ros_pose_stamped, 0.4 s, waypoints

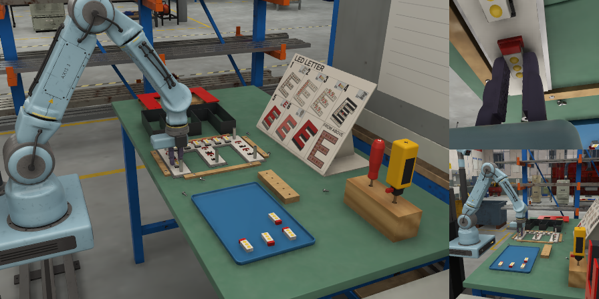R 466 19 24, 1 0 -100, 100 0 1, 14. Base. Camera 124 -1144 622, 35 83 -42, 92 -39 1
pose: {position: {x: 0.4662, y: 0.0188, z: 0.0237}, orientation: {x: 0.707, y: 0.707, z: 0.002, w: 0.002}}
gripper: {position: 0.0145}
base: {forward: 0.0000, left: 0.0000, turn_left: 0.000}

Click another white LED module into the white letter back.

pose: {position: {x: 0.4653, y: 0.0192, z: 0.0237}, orientation: {x: 0.710, y: 0.704, z: 0.002, w: 0.002}}
gripper: {position: 0.0295}
base: {forward: 0.0000, left: 0.0001, turn_left: 0.000}
